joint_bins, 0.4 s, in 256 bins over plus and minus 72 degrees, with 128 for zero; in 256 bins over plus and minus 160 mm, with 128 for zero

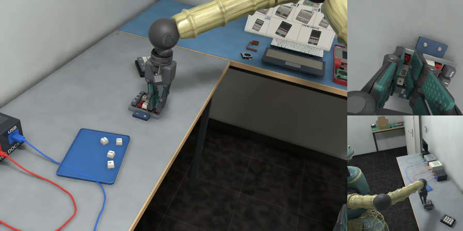R joints 123 37 51 100 -66 -70 -48, 765 -188 50, 0 0 -100, 99 13 0, 14. Torso joints 485. Camera 339 600 670, 34 -73 -60, -87 -48 10

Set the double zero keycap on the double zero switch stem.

127 129 130 128 127 127 128 65 128
